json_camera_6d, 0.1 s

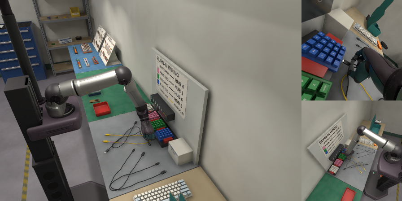R 3 261 1444, 8 87 48, 33 43 -84, 0, tips 17 38 107, 19 52 109, 6 45 62, -11 43 55, -22 42 50. Base. Camera 1838, -2 -84 -54
{"arm": {"position": [0.003, 0.261, 1.444], "rotation": [0.942, -0.224, 0.250, 0.326, 0.430, -0.842], "gripper": 0.000, "thumb": [0.017, 0.038, 0.107], "index": [0.019, 0.052, 0.109], "middle": [0.006, 0.045, 0.062], "ring": [-0.011, 0.043, 0.055], "little": [-0.022, 0.042, 0.050]}, "base": [0.000, 0.000, 0.000]}

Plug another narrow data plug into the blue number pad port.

{"arm": {"position": [0.006, 0.261, 1.444], "rotation": [0.931, -0.241, 0.274, 0.354, 0.422, -0.834], "gripper": 0.000, "thumb": [0.018, 0.048, 0.102], "index": [0.021, 0.042, 0.102], "middle": [0.006, 0.045, 0.062], "ring": [-0.010, 0.043, 0.055], "little": [-0.022, 0.042, 0.050]}, "base": [0.000, 0.000, 0.000]}
